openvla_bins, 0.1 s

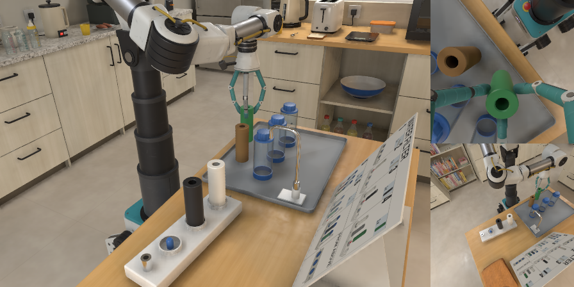R 104 -104 1170, 4 87 48, 14 -48 86, 37, tips 0 -25 199, 21 12 199, -22 13 199. Base. Camera 609, -3 -88 -48

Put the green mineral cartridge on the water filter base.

109 130 117 128 128 128 33 128 128 128 128 128 128 128 128 128 128 128 128
